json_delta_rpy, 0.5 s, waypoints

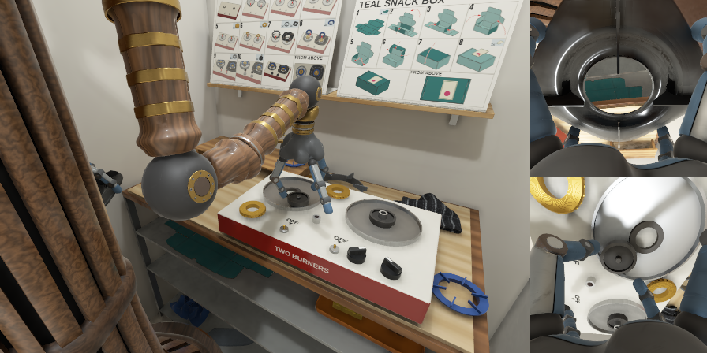R 324 -487 952, 0 0 -100, 50 -87 0, 83, tips 0 -51 179, 146 0 157, 0 52 179, -147 0 157. L 219 165 945, 14 -10 -98, -17 98 -12, 195, tips 0 126 167, 127 0 167, 0 -127 168, -127 0 167. Base. Camera -374 -473 1362, 88 11 -47, 12 -99 -1

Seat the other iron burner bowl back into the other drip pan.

{"right": {"position": {"x": -0.2, "y": 0.3, "z": -12.1}, "rotation": {"roll": 0.0, "pitch": 0.0, "yaw": -7.5}, "index": {"index_x": -0.4, "index_y": 0.0, "index_z": -0.5}, "middle": {"middle_x": 0.0, "middle_y": -0.2, "middle_z": 0.3}, "ring": {"ring_x": 0.1, "ring_y": 0.0, "ring_z": 0.1}}, "left": {"position": {"x": -0.3, "y": 0.0, "z": 1.0}, "rotation": {"roll": 0.0, "pitch": -0.1, "yaw": 0.0}, "thumb": {"thumb_x": -6.0, "thumb_y": -41.0, "thumb_z": 11.0}, "index": {"index_x": -66.5, "index_y": -0.9, "index_z": 13.0}, "middle": {"middle_x": 0.9, "middle_y": 65.0, "middle_z": 13.0}, "ring": {"ring_x": 63.0, "ring_y": -0.2, "ring_z": 12.0}}, "base": {"forward": -0.1, "left": -0.1, "turn_left": 0.0}}
